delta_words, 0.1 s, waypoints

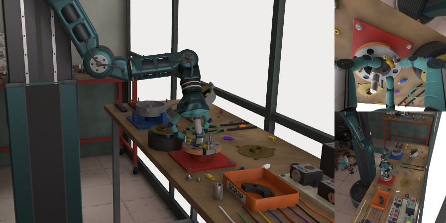R 85 421 1232, 3 99 12, -22 -11 97, 46, tips 0 -31 137, 27 16 136, -27 16 137. Base. Camera 480, 0 26 97, 100 -2 0

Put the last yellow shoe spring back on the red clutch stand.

R up 12 tipnear 5 tipleft 1 open 1t500500500i500500500m500500500 B500500500
